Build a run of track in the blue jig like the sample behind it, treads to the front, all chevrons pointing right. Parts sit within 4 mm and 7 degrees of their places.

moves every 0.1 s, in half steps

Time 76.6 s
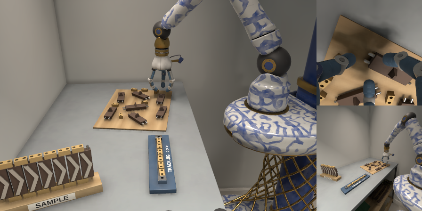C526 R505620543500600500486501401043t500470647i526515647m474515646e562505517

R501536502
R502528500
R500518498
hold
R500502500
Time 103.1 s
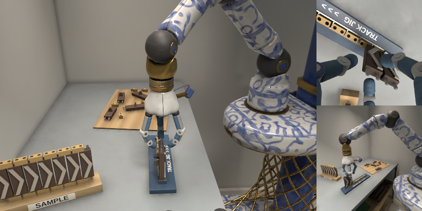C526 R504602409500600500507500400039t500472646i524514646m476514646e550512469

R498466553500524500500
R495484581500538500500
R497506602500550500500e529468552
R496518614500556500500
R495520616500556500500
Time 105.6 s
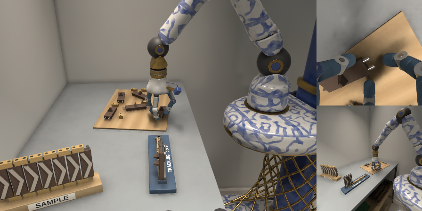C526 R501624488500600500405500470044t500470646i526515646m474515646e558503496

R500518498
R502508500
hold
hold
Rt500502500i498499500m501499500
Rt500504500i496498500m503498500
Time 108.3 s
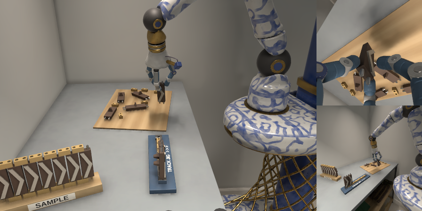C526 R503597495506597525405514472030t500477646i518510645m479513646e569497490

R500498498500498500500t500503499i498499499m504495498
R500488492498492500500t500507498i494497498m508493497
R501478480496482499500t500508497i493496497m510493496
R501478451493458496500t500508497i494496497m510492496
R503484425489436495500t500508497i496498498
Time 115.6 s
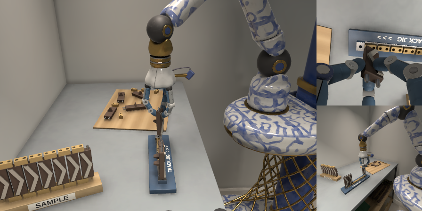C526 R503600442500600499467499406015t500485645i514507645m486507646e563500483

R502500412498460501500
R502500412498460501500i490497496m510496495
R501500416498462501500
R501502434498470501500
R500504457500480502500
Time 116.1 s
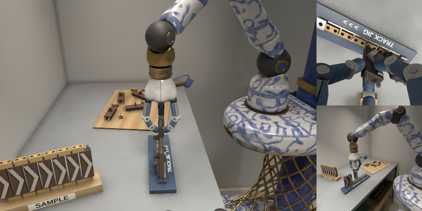C526 R503600420500600498501498400015t500485645i514508645m486507646e555506476

R501502480500490500500
hold
hold
R500500500
hold
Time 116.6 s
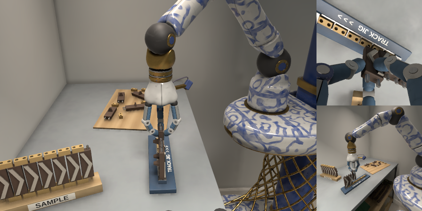C526 R503600418500600498505498400015t500485645i514508645m486507646e554507474

R499506498
R499512496
R499512496
R499508498
R500508500
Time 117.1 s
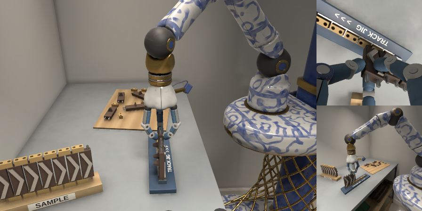C526 R503603417500600498505498400015t500485645i514508645m486507646e553508473

R500510500
R500514500m511497495
R500516500
R500510500
hold
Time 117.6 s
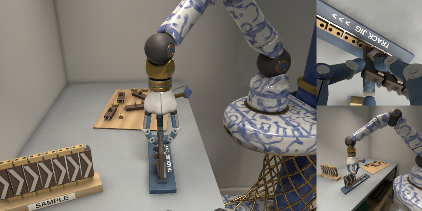C526 R503606417500600498505498400015t500485645i514508646m486507646e552509473

hold
R500500500t500502499i495498498m505498498
Rt500499500i499500500m501500500
Ri501501500m499501500
Rt500499500i501501500m499501500
Rt500498500i502501500m498501500
Rt500497500i502501500m498502500
Ri502501500
Rt500498500i502501500m498502500
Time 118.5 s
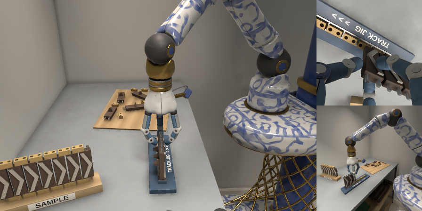C526 R503606417500600498505498400024t500481645i518510646m482510646e552509473

Rt500497501i502502500m498501500
hold
Rt500498501
Rm499501501
hold
Rt500499500
Ri501500501
R500492500t500494500i505503500m495503499
R500478502t500492500i507504500m494504499
R494456509500504500500t500494500m494503500
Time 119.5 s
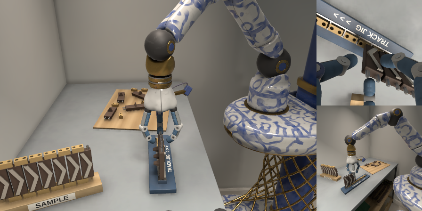C526 R503603417500600498505498400040t500472646i524514646m476514646e553509473

R484436523500510500500
R470438542500522500500
R452460565500534500500
R440488580500540498500
R434512587500544498500
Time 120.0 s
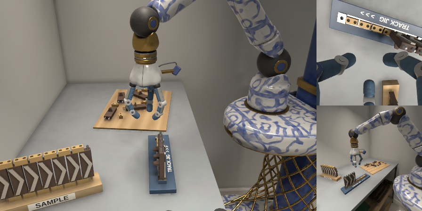C526 R492593432500600498478498402044t500470646i526515646m474515647e555506479

R434526587502546500500
R434528587502544500500
R434530589502544500500
R434530589502546500500
R436530588502546500500
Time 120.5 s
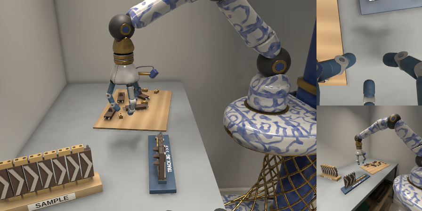C526 R474601456500600499440499420044t500470646i526515646m474515647e547511484

R436530588500544500500
R434530589500544500500
R434532589502544500500
R440536582501542502500
R443540577501540502500
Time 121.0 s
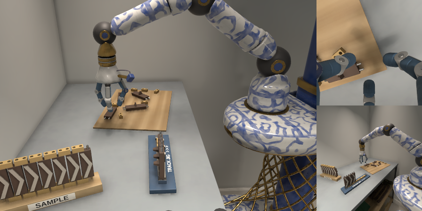C526 R458610479500600500413500450044t500470646i526515646m474515647e536523490

R455540561502532500500
R473536537502518500500
R489524514501508502500
R497510503
hold
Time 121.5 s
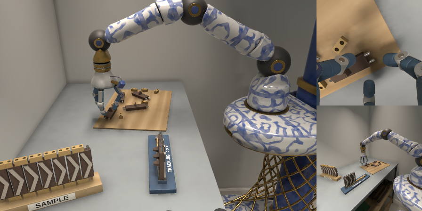C526 R452616486500600501408500462044t500470646i526515646m474515647e530531492

hold
hold
hold
R500512502498500500500
R498526501
R498536501
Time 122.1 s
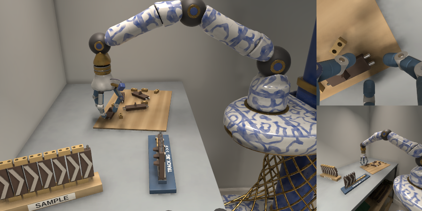C526 R452620486500600500408500461044t500470646i526515646m474515647e529532493

R498536501e490518508
R498528501
R500518500
hold
hold
hold
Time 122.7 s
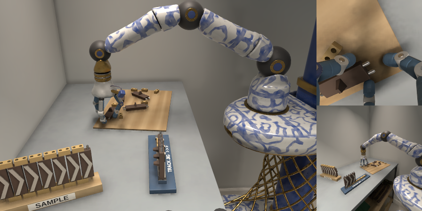C526 R452625487500600500408500461044t500470646i526515646m474515647e528535494

Rt500505500i496498500m505498500
R500500500
Rt500505500i496498500m505497500
Rt500503500i496498500
Rt500503499i497498499m504497498
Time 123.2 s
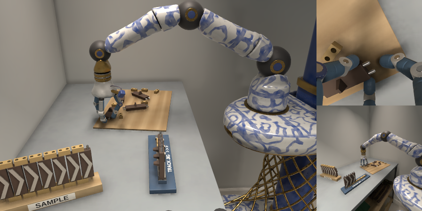C526 R452625487500600500408500461033t500476647i521512646m479513647e528535494

Rt500502499
Rt500503499i498498499m504497498
Rm503497499
hold
Rt500503499
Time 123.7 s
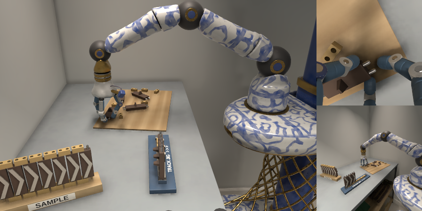C526 R452625487500600500408500461030t500476646i519510645m480513646e528535494

hold
R500490502
R500474502502500499500
R501450504509500498500
R502424509515500499500
R503408515521500499500
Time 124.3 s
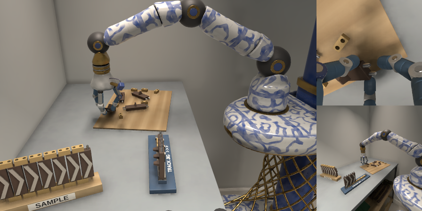C526 R452615488501600505408503461030t500476646i519510645m480513646e530532492

R502404525528500496500
R502420525528500494500
R504442519521500497500
R503466513515500497500
Rm502496499
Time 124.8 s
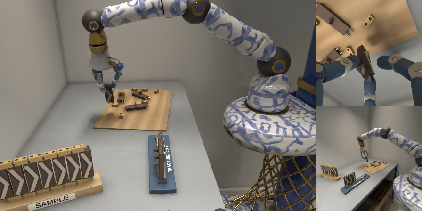C526 R453597494503597525408512463030t500476646i519510645m480513646e531529486

hold
hold
hold
R508486494498496500500t500506498i496498498m506494497
R518476484497488497500t500509497i492496497m510492496
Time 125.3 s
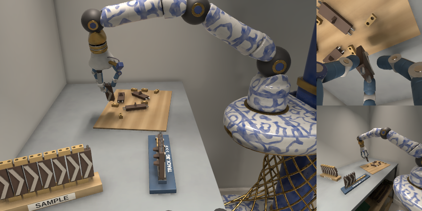C526 R453596493503597525408513462029t500476646i518510645m480512646e532529486

R546474463492470492500m510491495
R571480441487454487500t500509496
R586488430483444486500t500509497m508489496
R590496424482440488500m507489496
R592500423482438488500
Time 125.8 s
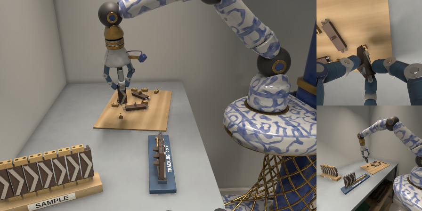C526 R471592478504599516433514427022t500478646i511506642m482513646e546512487

R592502423480438487500
R592502423480440489500
R590506424479440491500
R589512426481440493500
R579518434482446496500
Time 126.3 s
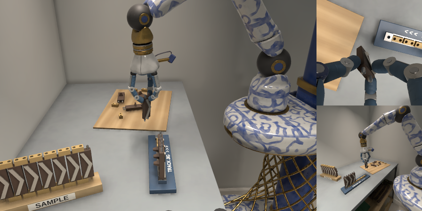C526 R495594457506600502484503401022t500478646i511506642m482513646e560502487

R554524453486462497500
R528526476492480498500m507488495
R511516490
R502504499
hold
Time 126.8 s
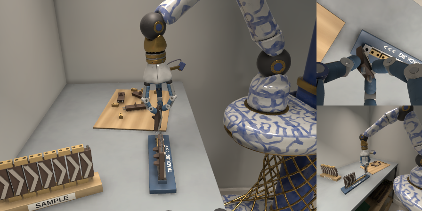C526 R503599450507600497502497400023t500477647i511506642m481513646e562501487

hold
R500500500496502493500
R502500499493502488500
R500504500494502490500
R502508500
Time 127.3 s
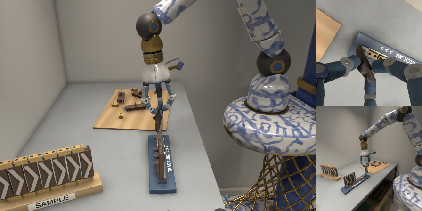C526 R503599450513599494501493400023t500477647i511506642m481513646e560502489

R502506500
R500502500m506488495
hold
hold
R502500500
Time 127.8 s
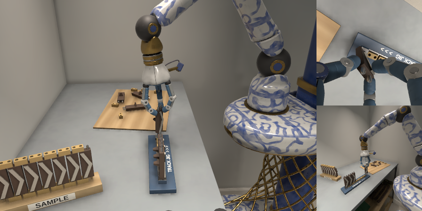C526 R503600450514599493500493400023t500477647i511506642m480512646e559502489

R504502501
R502504500
R500508500
R500514498
R500516498
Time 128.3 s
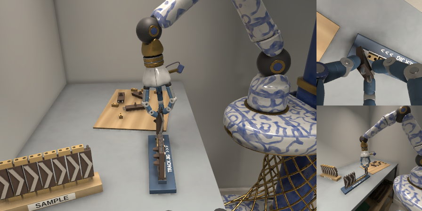C526 R504602450514599493500493400023t500477647i511506642m480512646e559503489

hold
R500502500
R500500500
hold
Rt500507497m506493497
Rt500502499m502497499
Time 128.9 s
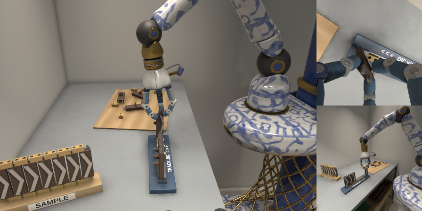C526 R504604450514599493501493400023t500477647i511506642m480512647e558503488

Rt500499500i501500500m499500500
Rt500499500i501501500m499500500
Rt500498500i502501500m498500500
Rt500498500i503502501m498501500
Rt500495500i507504502m496502500
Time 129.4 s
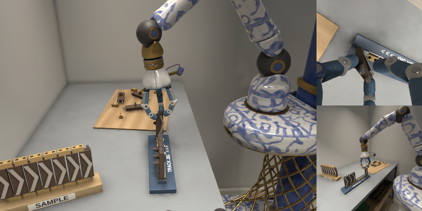C526 R504603450514599493501493400029t500474647i513508643m477514647e558503488

Rt500496500i509505503
Rt500498500i509505503m498501500
hold
R500500500502502500500i504502501
R498500501505512505500
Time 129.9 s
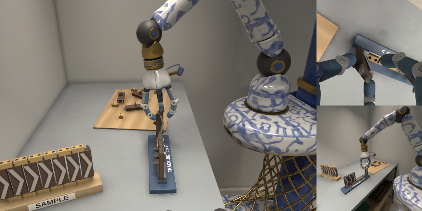C526 R504604450513599494499494400041t500471647i523513646m475515647e558503488

R497500503507526512500t500503500i499499501m503498500
R499506506511548515500t500503499i498499500m503498499
R498510508512564517500t500506498i493496498m507495497
R501510506507558512500t500501500i499500500m501499500
R503508505503542505500t500502499i497498499m503498499
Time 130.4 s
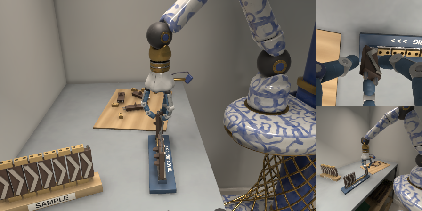C526 R503606452500600499456499410032t500475646i520512646m479512646e564500484

R501504504500522500500t500500501i500500501m499501501
Rt500506501i495497501m505497501
Rt500510501i493496501m508495501
R500500500500500500500t500502499i497498499m503499499
Rt500506497i491495496m508496496
